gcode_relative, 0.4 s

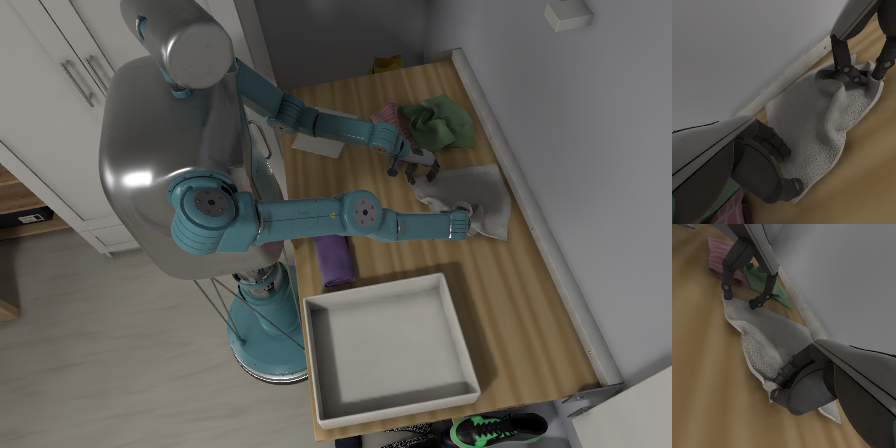R 596 -83 796, -1 6 -100, 69 73 4, 2, tips 16 40 123, 22 58 125, 4 56 124. L 555 104 801, 2 -5 -100, -100 -3 -2, 36, tips 15 -21 124, 21 -72 125, 4 -73 125. Base. Camera 252 -715 1915, 2 55 -84, 98 -19 -11

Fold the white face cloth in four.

T1 G91 G1 X0.0 Y0.0 Z0.0 A0.0 B0.0 C0.0 S0.0
T2 G91 G1 X0.4 Y-0.4 Z-3.7
